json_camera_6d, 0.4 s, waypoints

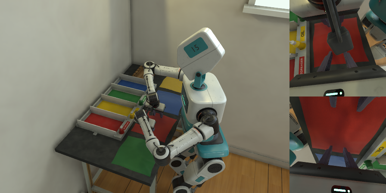R 96 133 1825, 17 49 85, -91 -26 33, 46. L 32 214 1715, 21 40 89, 91 26 -33, 46. Base. Camera 2058, 1 -80 -60
{"right": {"position": [0.096, 0.133, 1.825], "rotation": [-0.384, 0.832, -0.400, -0.907, -0.258, 0.334], "gripper": 0.046}, "left": {"position": [0.032, 0.214, 1.715], "rotation": [0.361, -0.880, 0.308, 0.908, 0.256, -0.330], "gripper": 0.046}, "base": [0.000, 0.000, 0.000]}

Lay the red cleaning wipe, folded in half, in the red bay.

{"right": {"position": [0.096, 0.150, 1.838], "rotation": [-0.384, 0.827, -0.410, -0.907, -0.256, 0.334], "gripper": 0.046}, "left": {"position": [0.033, 0.230, 1.726], "rotation": [0.361, -0.880, 0.309, 0.909, 0.257, -0.329], "gripper": 0.046}, "base": [0.000, 0.000, 0.000]}
